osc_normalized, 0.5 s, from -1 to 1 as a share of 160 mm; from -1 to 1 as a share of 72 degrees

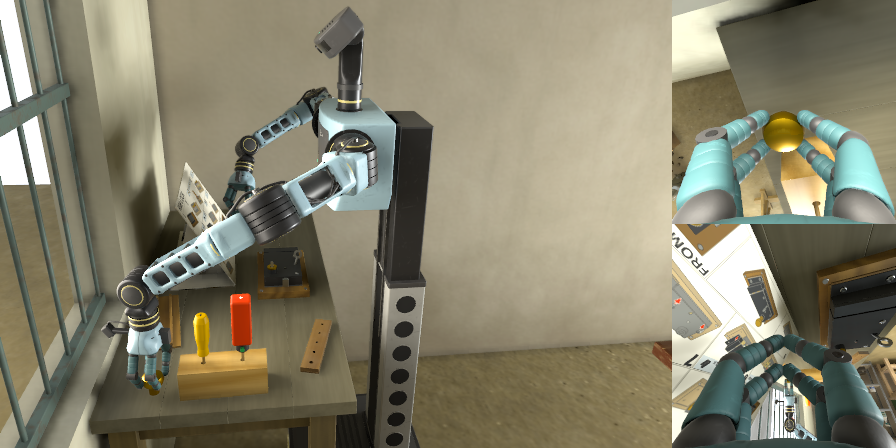R 362 -261 160, 16 55 -82, -96 28 0, 0, tips 18 -6 131, 19 7 131, -19 5 130, -19 -8 131. L 525 396 60, 0 0 -100, -21 -98 0, 28, tips 19 21 130, 19 -23 131, -19 -23 131, -19 21 131. Base. Camera 277 1361 830, -13 -91 -40, -99 13 2

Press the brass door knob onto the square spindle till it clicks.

[0.000, 0.000, 0.000, 0.000, 0.000, 0.000, 1.00, 0.000, 0.000, 0.000, 0.000, 0.000, 0.000, 0.000, 0.000, 0.000, 0.000, 0.000, 0.000, -0.187, -0.606, 0.231, 0.002, -0.003, 0.006, 0.77, 0.000, 0.000, 0.000, 0.000, 0.006, -0.003, 0.000, 0.009, -0.005, 0.000, -0.006, -0.004, 0.000, 0.000, 0.000]
